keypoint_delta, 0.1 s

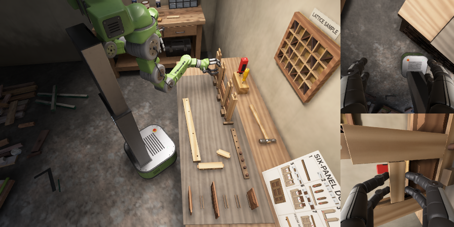R 301 812 1057, 95 30 1, -30 95 -1, 32, tips 19 -23 146, 18 25 145, -18 25 145, -18 -23 146. L -166 759 1312, 0 100 0, 58 0 -81, 126, tips 18 74 147, 18 -74 147, -18 -74 147, -18 74 147. Base. Camera 989, -6 78 62, 100 8 0

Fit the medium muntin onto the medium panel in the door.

R501510500497508501498499500t500500499i500499500m500499500r500501500 L500500500 B500500500
